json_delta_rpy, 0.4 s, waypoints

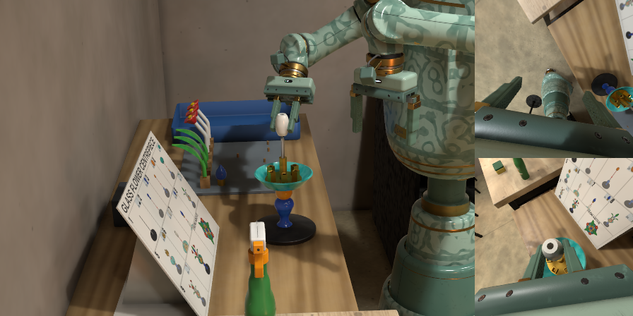R 468 -1 274, 46 54 -71, 76 -65 0, 31. L 409 345 361, -1 0 -100, 42 -91 0, 110. Base. Camera 1118 1500 847, -31 -88 -37, -94 35 -4

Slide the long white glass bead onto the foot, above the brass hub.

{"right": {"position": {"x": -0.6, "y": -0.6, "z": -16.0}, "grip": 0.20}, "left": {"position": {"x": -0.1, "y": -0.1, "z": 0.1}}, "base": {"forward": 0.1, "left": 0.1, "turn_left": 0.0}}
